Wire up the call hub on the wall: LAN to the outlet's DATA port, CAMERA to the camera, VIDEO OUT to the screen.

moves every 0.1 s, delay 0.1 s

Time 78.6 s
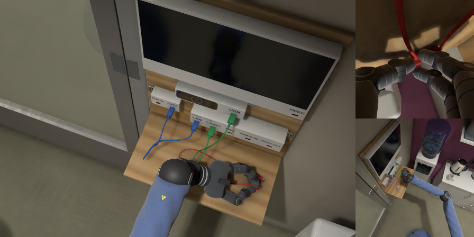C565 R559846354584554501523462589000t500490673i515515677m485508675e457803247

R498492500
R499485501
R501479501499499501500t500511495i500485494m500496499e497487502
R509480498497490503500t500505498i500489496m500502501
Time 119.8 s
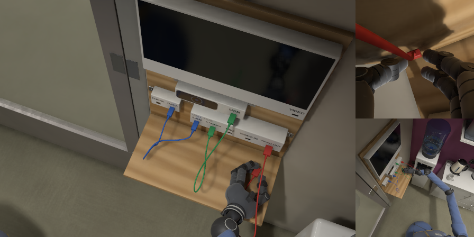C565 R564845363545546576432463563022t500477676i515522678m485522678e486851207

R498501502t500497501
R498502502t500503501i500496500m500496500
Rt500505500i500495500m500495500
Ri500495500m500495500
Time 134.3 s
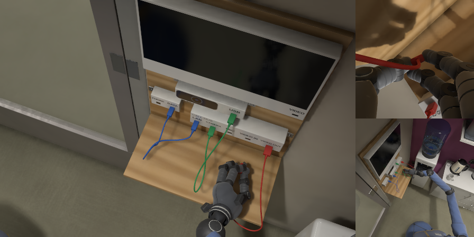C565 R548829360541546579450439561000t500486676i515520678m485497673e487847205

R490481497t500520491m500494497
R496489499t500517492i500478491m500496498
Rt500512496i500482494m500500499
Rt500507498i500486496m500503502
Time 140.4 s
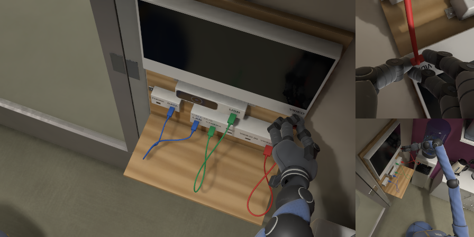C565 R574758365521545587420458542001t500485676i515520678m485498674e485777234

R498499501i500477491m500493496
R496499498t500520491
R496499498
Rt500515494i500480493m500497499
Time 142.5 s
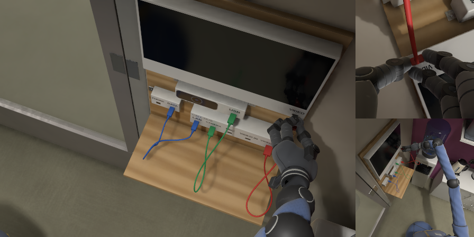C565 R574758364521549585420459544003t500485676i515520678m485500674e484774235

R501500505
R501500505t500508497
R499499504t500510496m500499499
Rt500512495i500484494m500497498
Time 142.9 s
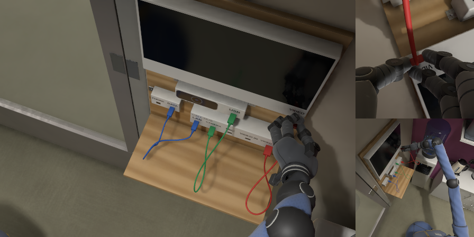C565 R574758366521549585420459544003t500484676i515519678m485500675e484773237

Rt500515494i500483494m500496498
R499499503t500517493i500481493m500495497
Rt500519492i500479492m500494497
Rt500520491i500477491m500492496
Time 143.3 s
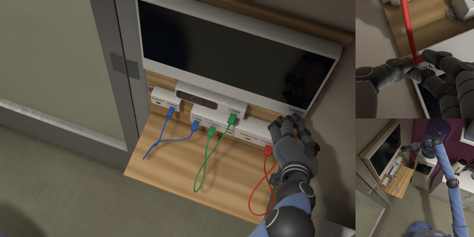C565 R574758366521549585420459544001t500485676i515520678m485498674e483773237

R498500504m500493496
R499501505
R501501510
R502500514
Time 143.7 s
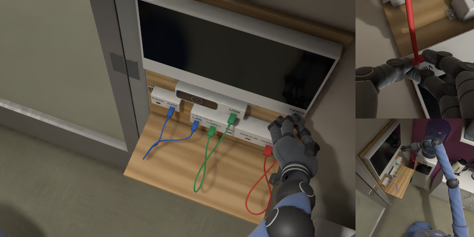C565 R575758366521549584420459544000t500486676i515520678m485497673e484773237

hold
R500500509t500522489i500479493
hold
hold
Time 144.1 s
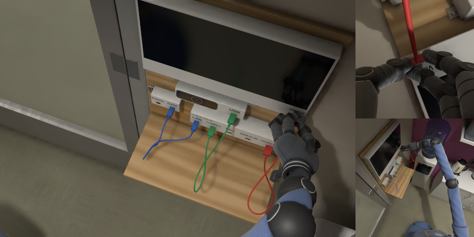C565 R575759368521549584420459544000t500486676i515520678m485497673e483772240

hold
hold
hold
R499499504
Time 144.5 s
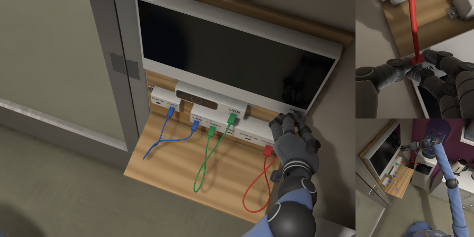C565 R575759368521549584420459544000t500486675i515520678m485497673e483772240

R498499501
R497499500
R497498499
Rt500520490i500477491
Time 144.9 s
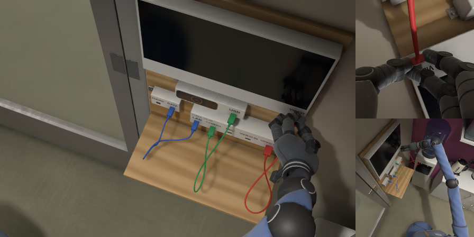C565 R575759367521549585420459544000t500486675i515520678m485497673e483773239

Rt500518492i500479492m500495498
Rt500513495i500483494m500499500
hold
Rt500515493i500482493m500497498
Rt500511495i500487496m500498499
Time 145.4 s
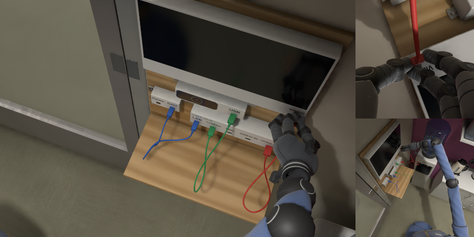C565 R575759367521549585420459544001t500486676i515521679m485498674e483773238

R498499501t500503499i500497499m500499500
Rt500499500i500501500m500501500
Rt500498500i500502500m500503500
Rt500497500i500503500m500504500
Rt500495500i500505500m500509501
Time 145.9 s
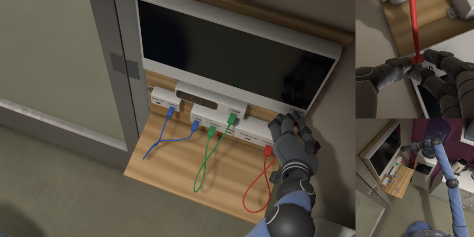C565 R575759367521549585420459544006t500483676i515523679m485500674e483773238

Rt500489500i500509499m500520503
Rt500492500i500505499m500520503
Ri500500499m500518503
Ri500495500m500516504
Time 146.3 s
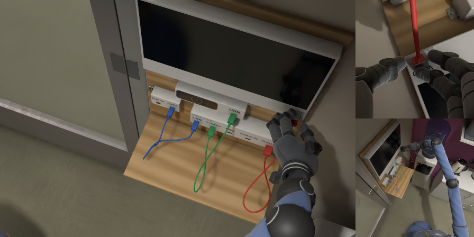C565 R575759367522549585420459544025t500474676i515529678m485514675e483773238

R498498502m500515504
R498497502m500514504
R497494500m500514504
R497491498m500513504
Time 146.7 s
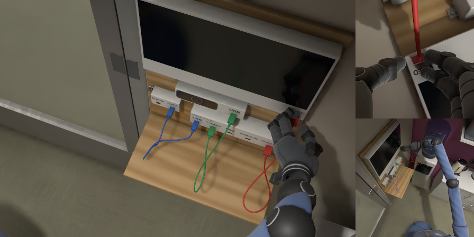C565 R575758366521549585420459544028t500474676i515525678m485524677e483773237

R496486494m500511503
R495480490
R492475483t500492500i500508500m500506499e495484488
R487473474501500499500t500484500i500516500m500508498e499490470
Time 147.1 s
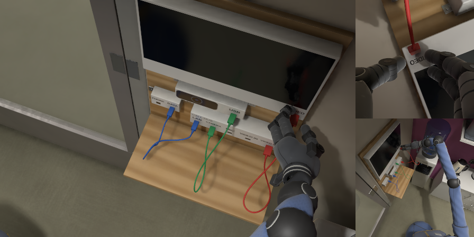C565 R573750362521549585420459544035t500473676i515526678m485534680e482768234

R483471466503501499500e503499460
R480471461504501499500m500504499e504505457
R478472458503500499500e499502450
R476475456503500499500e498501448
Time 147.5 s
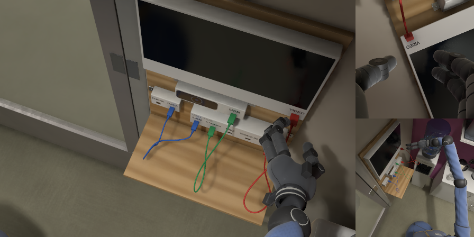C565 R565738345524544586420459544059t500458677i515540678m485540678e483768214

R474482453e497505450
R474491452e494505447
R474501454499498501500e492504448
R474513458496498502500e489502450
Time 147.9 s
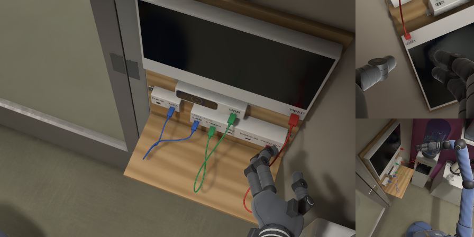C565 R555734324525543587420458543060t500458677i515541678m485540678e480769190

R477521467495498502500e490503459
R482518478496497502500e494504474
R489513489497498502500
R495506497
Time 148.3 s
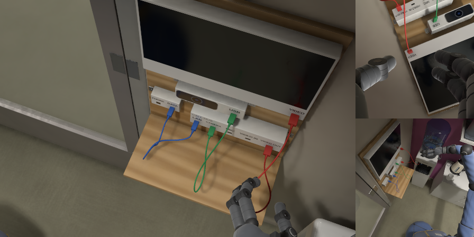C565 R547742313522548585420459544060t500458677i515541678m485540678e477771177

hold
R499499501499499500500
hold
hold
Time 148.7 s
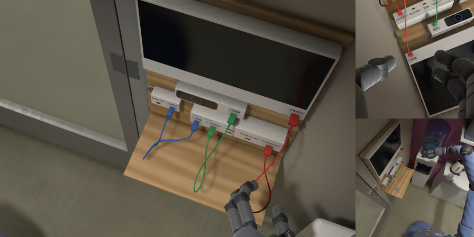C565 R547743313521549585420459544060t500458677i515541678m485540678e477771177

hold
hold
R498498502
R498498503
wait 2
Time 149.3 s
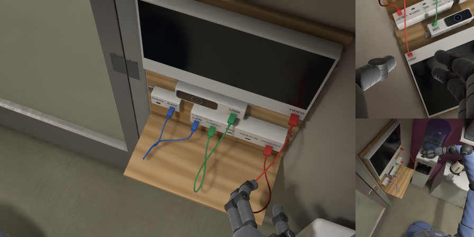C565 R547742313521549585420459544060t500458677i515541678m485540678e477771177

hold
hold
hold
hold
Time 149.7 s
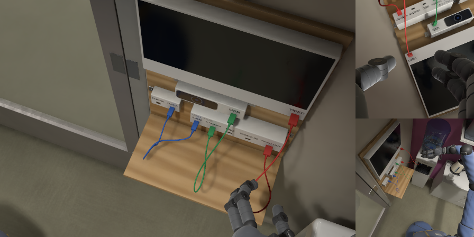C565 R547742313521549585420459544060t500458677i515541678m485540678e477771177

hold
hold
hold
hold
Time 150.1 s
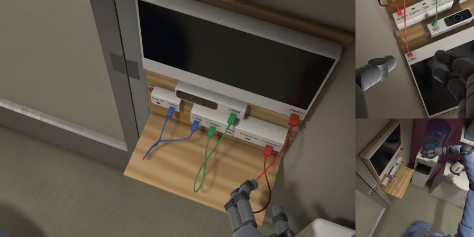C565 R547742313521549585420459544060t500458677i515541678m485540678e477771177

done
